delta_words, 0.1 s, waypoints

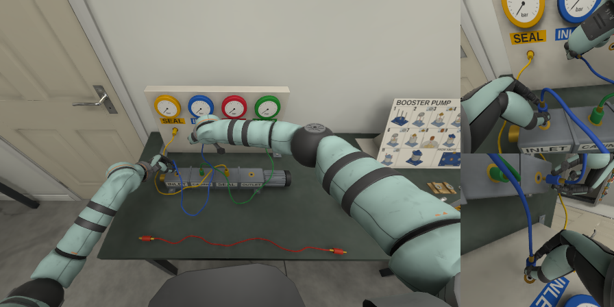R -109 505 530, 22 59 78, -93 37 -2, 5, tips 13 26 105, 13 50 105, 6 38 53. L -212 551 409, 60 77 21, 32 1 -95, 5, tips 14 -27 104, 14 -51 105, 5 -38 53. Base. Head -6 47. Camera 657, 0 75 66, 100 0 0

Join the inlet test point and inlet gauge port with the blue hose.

R left 1 away 12 tipaway 0 close 5t501513496i502488496m500499501 L right 1 down 14 tipaway 0 close 5t502488496i502512496m500500500 B500500500 E502498
